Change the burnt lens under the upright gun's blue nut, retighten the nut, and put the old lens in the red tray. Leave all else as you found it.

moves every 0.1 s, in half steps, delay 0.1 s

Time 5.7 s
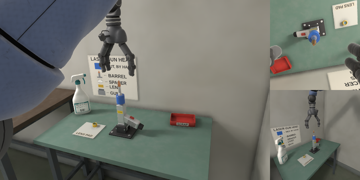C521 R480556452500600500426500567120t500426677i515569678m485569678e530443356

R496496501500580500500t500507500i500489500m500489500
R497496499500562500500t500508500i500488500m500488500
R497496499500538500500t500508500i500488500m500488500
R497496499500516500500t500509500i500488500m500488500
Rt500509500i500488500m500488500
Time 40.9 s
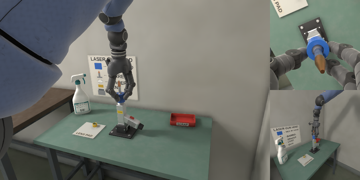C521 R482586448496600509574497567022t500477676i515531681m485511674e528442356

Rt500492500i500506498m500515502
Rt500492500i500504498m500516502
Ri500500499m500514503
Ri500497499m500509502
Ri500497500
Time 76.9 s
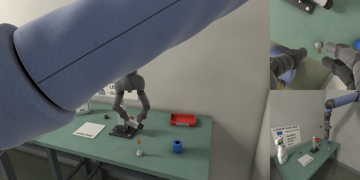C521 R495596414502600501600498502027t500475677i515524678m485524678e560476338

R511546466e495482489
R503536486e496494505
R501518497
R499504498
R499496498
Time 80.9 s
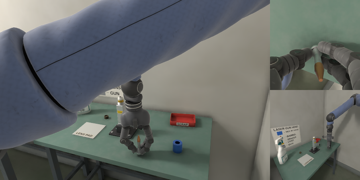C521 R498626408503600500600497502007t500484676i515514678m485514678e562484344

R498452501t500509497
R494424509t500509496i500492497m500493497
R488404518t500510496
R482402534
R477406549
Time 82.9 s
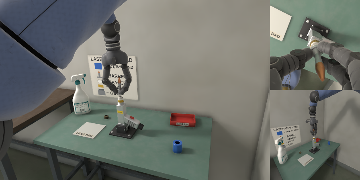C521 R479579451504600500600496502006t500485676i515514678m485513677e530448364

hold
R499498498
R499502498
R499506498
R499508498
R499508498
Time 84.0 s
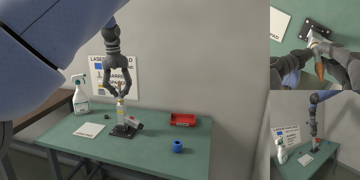C521 R479583451504600500600496502006t500485676i515514678m485513677e530450366

hold
hold
hold
hold
hold
Rt500507498i500494498m500495499
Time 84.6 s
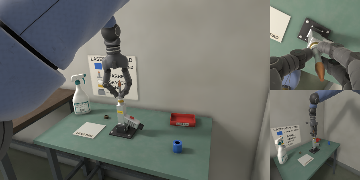C521 R479583451504600500600496502006t500485676i515514678m485513677e530450366

Rt500502499i500498499m500499499
R498496497t500499500i500501500m500501500
R498492497t500498500i500503500m500503500
R499476498t500497500i500504500m500504500
R499456498t500495500i500505500m500505500
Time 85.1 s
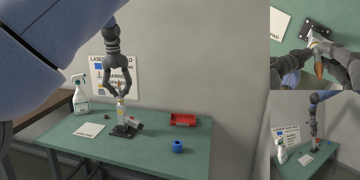C521 R479582451504600500600496502010t500483676i515516678m485515677e530449366

R497430499t500487500i500513500m500513500
R499410498t500485500i500515500m500515501
R503406493t500488500
R511422488498502501500i500507500m500507500e502482467
R532470476
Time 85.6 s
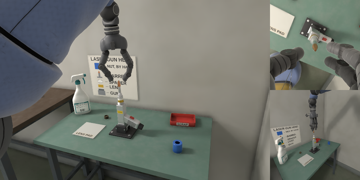C521 R480561450503600501600497502041t500467677i515531678m485531678e527441357

R553518465t500499500
R567546456m500501500
R567552453500502500500
R566554451
R568554450500500500500
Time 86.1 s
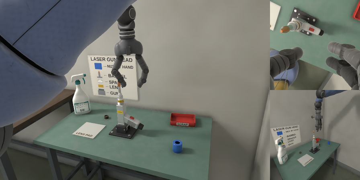C521 R496569440502600500600498500044t500466677i515533678m485533678e539448346

R568554450500500500500
R571554451500502500500
R571554451
R569552452
R567552453499502498500e531536456
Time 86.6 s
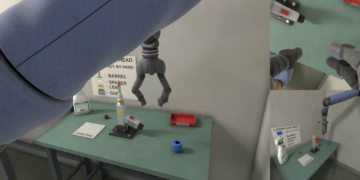C521 R516586426500600500600500500045t500466677i515533678m485533678e556463332

R567554453e516512458
R566558454e517516460
R560566456500502500500e523532466
R546578467e524544482
R532580479e522546500
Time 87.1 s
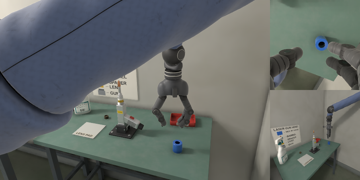C521 R534604414499600500600501498045t500466677i515533678m485533678e562471319

R516564487e517542508
R503542493
R498518497
R499502498
hold
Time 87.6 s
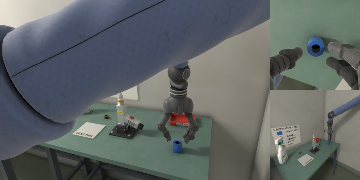C521 R537617412500600500600500498045t500466677i515533678m485533678e566480320

hold
R499516498
R500536500
R500540500
R497532499
R496514498
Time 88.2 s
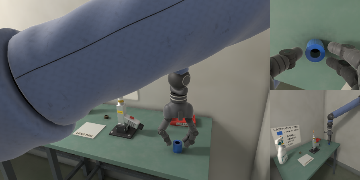C521 R537624412500600499600500498045t500466677i515533678m485533678e568484322

R496502498
hold
hold
R499498498t500504500i500496500m500496500
R497500499t500505500i500495500
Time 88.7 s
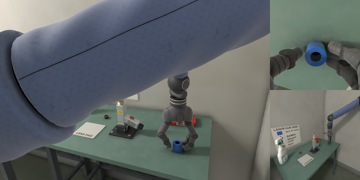C521 R537626412500600500600500498044t500466677i515533678m485533678e568486323

Rt500505500i500495500m500496500
Rt500505500i500495500m500496500
Rt500505500i500495500m500496500
R499494498t500505500i500495500m500496500
R499482498t500499500i500499500m500496500
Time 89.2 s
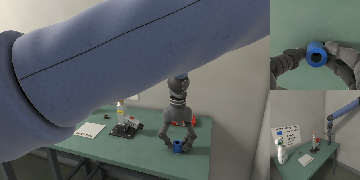C521 R537627412500600500600500498031t500473677i515526678m485527678e568486323

R496466498t500502499i500498499m500499500
R489442502500496500500t500507498i500495498m500496499
R482420509500492500500t500513496i500492498m500494498
R467412519500486500500t500513496i500491498m500492498
R452414529500482500500t500512496i500490497m500491497
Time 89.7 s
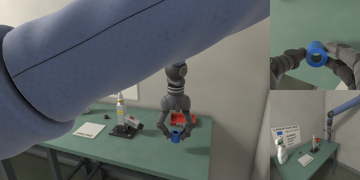C521 R534613414500600500600500503028t500475676i515525678m485526678e566479321

R442420536498480501500
R437422539498480501500
R435422540500482500500
R437422539500482500500
R436424537499480503500
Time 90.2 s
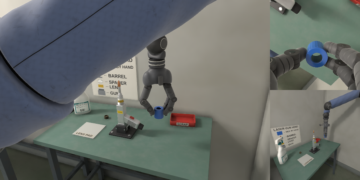C521 R518591425501600500598499521028t500475676i515525678m485525678e558466330

R435424540499480503500
R437424539501482502500
R435422540501482502500
R436424537501480502500
R436424537500482500500
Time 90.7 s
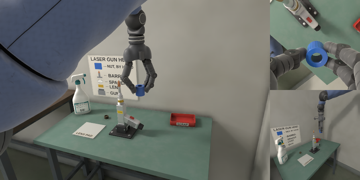C521 R500570436500600500592500539028t500475676i515525678m485525678e543450340

R437424539500486500500
R435428540501488502500
R439450538
R442476536
R462506523
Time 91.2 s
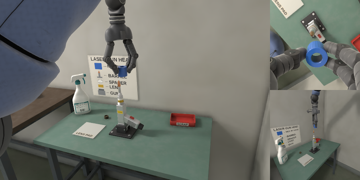C521 R483554448500600500588500548028t500475676i515525678m485525678e527436348

R484528505
R498522497
hold
hold
hold
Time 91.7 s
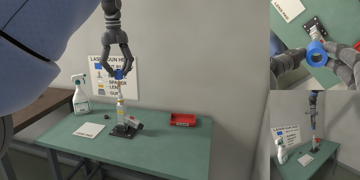C521 R480558450500600500588500548028t500475676i515525678m485525678e525437353

R497516499e510516515
R496538501e514524524
R496556501e514530529
R497566499e515536531
R499566498e517536529
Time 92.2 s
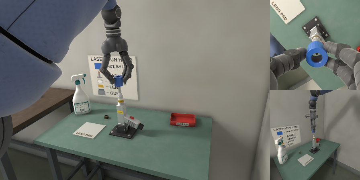C521 R479568451500600500588500548028t500475676i515525678m485525678e527440357

R499560496
R499548496
R498536497
R496526498
R499520498
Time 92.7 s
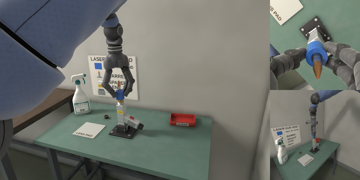C521 R479583450500600500588500548028t500475676i515525678m485525678e529447364

R499514498
R499508498
R499502498
hold
hold
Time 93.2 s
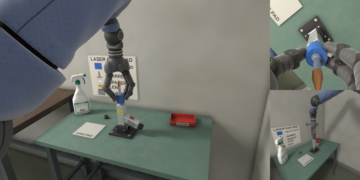C521 R480587450500600500588500548028t500475676i515525678m485525678e530449365

hold
R497496499500526500500t500514496i500489497m500490497
R497496499500556500500i500488497
R497496499500576500500m500489497e520528506
R498496501500590500500t500514495
R500498500499594503500i500488496
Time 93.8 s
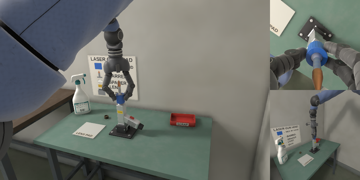C521 R479587451500600500599500513028t500475677i515525678m485525678e532452366

R500498500501596502500
R500496500500596500500
R499496498500596500500e514526507
R499498498500594500500
R502498499500594500500
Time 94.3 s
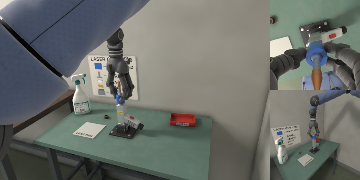C521 R480587451500600500570500429028t500475677i515525678m485525678e536458366

R501496497500594500500e516526506
R501496497500596500500
R501498497500596500500
R499496496500594500500
R499496496500594500500e516526502
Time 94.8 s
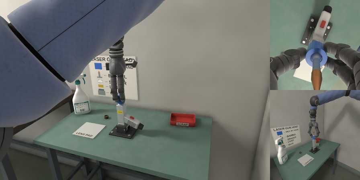C521 R480587451500600500486500401028t500474677i515524678m485525678e540463367

R499498496500594500500
R499496496500594500500
R499496496500596500500
R498498494500596500500e514524503
R498496494500594500500
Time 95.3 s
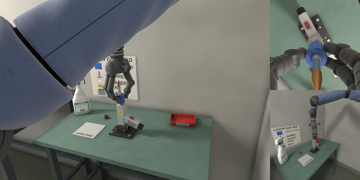C521 R481587451500600500413500451027t500474677i515524678m485525678e543467367

R498496494498594501500
R497498495498596501500
R497496495500596500500e511522502
R497496495500596500500
R497498495500594500500
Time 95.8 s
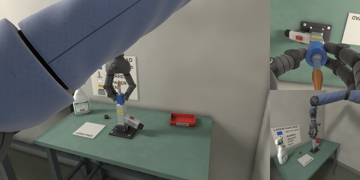C521 R481587450500600500408500539028t500474677i515524678m485525678e545472367

R495496496500594500500
R495496496500590500500e509520503
R495498496500590500500
R495496496501592502500
R495496496501584502500e500500500
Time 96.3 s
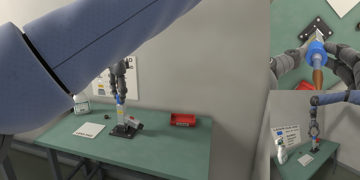C521 R480587450500600500473500596027t500475677i515524678m485525678e546475368

R496498498498574501500e483468499
R496496498498552501500e477460498
R496496498500524500500
hold
hold
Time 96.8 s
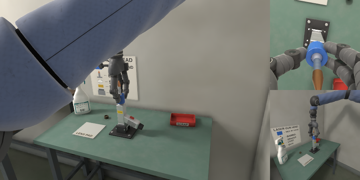C521 R480587450500600500530500596027t500475676i515525678m485525678e544469367

Rt500511497i500491498m500492498
R496496498500498500500t500504499i500497499m500497499
R498494497500488500500t500499500i500501500m500501500
R498496497500474500500t500498500i500502500m500502500
R499496498500452500500t500497500i500503500m500503500
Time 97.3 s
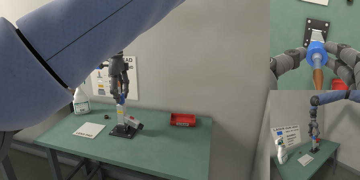C521 R480587450500600500523500597030t500474677i515527678m485527678e544469367

R499496498500432500500t500496500i500503500m500503500
R497496499500416500500m500503500e484474498
R499496498502408499500
R499496498502408499500t500499500m500501500
R502498499500408500500t500499500
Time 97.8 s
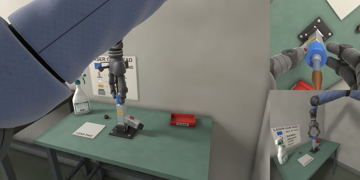C521 R480587450500600500452500588038t500469677i515530678m485530678e540463366

R500496500500408500500
R500496500500406500500
R500496500500406500500
R498496501502408499500
R497498499502406499500
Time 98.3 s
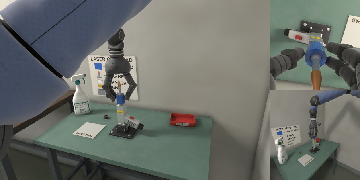C521 R480587450500600500401500517039t500469677i515530678m485530678e537458366

R499496498500406500500e489488502
R499496498500408500500
R497498499502406499500
R497498499502406499500
R497496499500408500500
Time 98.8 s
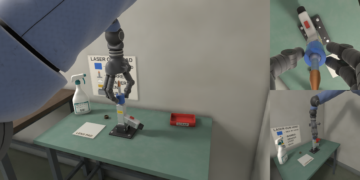C521 R480587451500600500426500433039t500469677i515530678m485530678e532452366

R496496498500406500500
R497496499502406499500
R497496499502406499500
R496496498500406500500
R498496497500404500500e485488503
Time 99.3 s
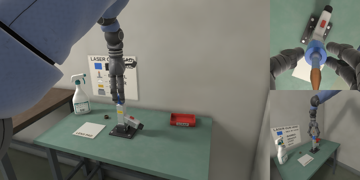C521 R480587451500600500508500400039t500469677i515530678m485530678e526445366

R498496497500404500500
R498498497500402500500
R496496498502402499500
R496496498502402499500
R497496495500404500500
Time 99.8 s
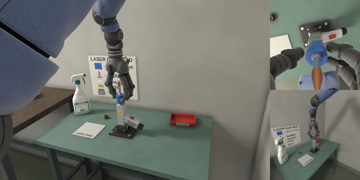C521 R480587451500600500585500448039t500469677i515530678m485530678e519439366

R498498494500404500500
R499498496500402500500
R499496496500402500500
R498496497500404500500
R499496498500416500500e512512504
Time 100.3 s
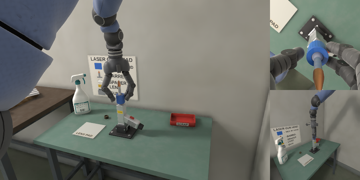C521 R479587450500600500592500538039t500469677i515530678m485530678e511432365

R499496498500432500500e553540501
R503498498501460502500e544536502
hold
hold
R493496497499500498500
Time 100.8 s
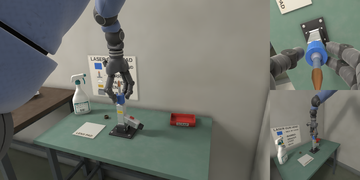C521 R480587450499600500569500573039t500469677i515530678m485530678e516436365

hold
R501498497t500504500i500496500m500497500
R503498498t500506500i500494500m500495500e518516502
R502498499m500495500e526522502
R502498499t500506500i500500499m500495500
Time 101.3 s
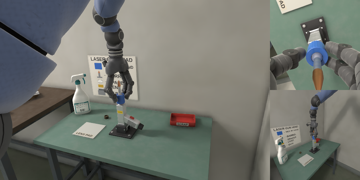C521 R480587450500600500569500573032t500473677i515527679m485527678e517437365

R499498498500504500500t500501500m500495500
R499498498500526500500m500499500e543542503
R499498498500552500500t500506498i500494499m500496499e567566504
R500500500500574500500t500512496i500489498m500491497
R498496501502588499500t500517494i500487497m500489496
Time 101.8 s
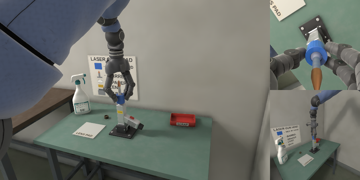C521 R480587450499600500586501551029t500474677i515526678m485524678e526445365

R496496501501596497500e524530508
R498496501500596500500m500492497
R499496503500596500500
R501496502500596500500
R501496502500598500500
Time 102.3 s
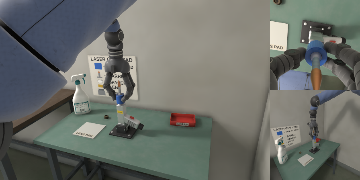C521 R480587450500600500593500463027t500474677i515525678m485523677e532452366

R503496501500596500500
R503496501500596500500
R504496499500592500500e507512503
R504496499500586500500
R503496498499588498500
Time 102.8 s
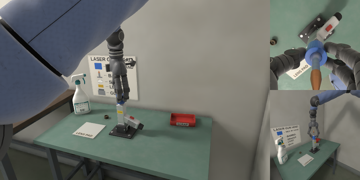C521 R480587451499600500529500404027t500474677i515525678m485523677e536456366

R503496498499592498500
R505496497500596500500
R504496495500598500500e518528502
R504496495500598500500
R504496495499596498500
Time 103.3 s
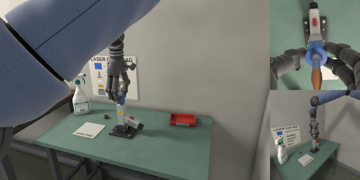C521 R480587451500600500443500418027t500475677i515525678m485523678e539461366

R503496493499596498500
R502496492500594500500e514524503
R500496493500594500500
R500496493500592500500
R499496491500592500500
